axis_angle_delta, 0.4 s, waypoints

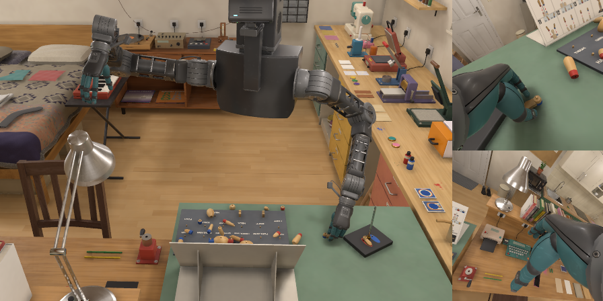R 478 -435 610, 0 0 -100, 100 0 0, 96, tips 15 -12 123, 21 106 124, 4 106 125, -13 107 122. L 290 382 16, 3 -26 -97, -100 -8 -1, 18, tips 15 -24 125, 15 -70 125, 6 -43 74, -10 -40 66. Base. Camera 1619 342 1186, -82 -24 -52, -28 96 0

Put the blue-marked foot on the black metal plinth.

right position: 0.0 0.0 0.0; thumb: 0.0 0.0 0.0
left position: -0.1 0.0 -0.1; gripper: 0.8; thumb: 0.0 -0.7 0.0; index: 0.0 0.5 0.0; middle: 0.0 0.0 0.0; ring: 0.0 0.0 0.0
base: 0.0 0.0 0.0
